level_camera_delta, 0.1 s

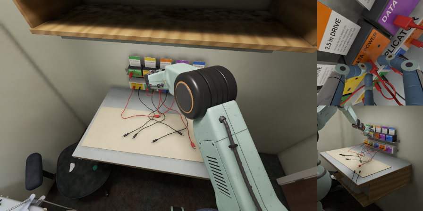R 17 526 680, 17 55 82, -5 83 -55, 23, tips 0 -4 142, 24 10 143, -25 11 145. Base. Head 8 50. Camera 1555, 0 76 64, 100 0 0

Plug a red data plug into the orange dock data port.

R500501501500500500496t500499500i498499501m504497501 B500500500
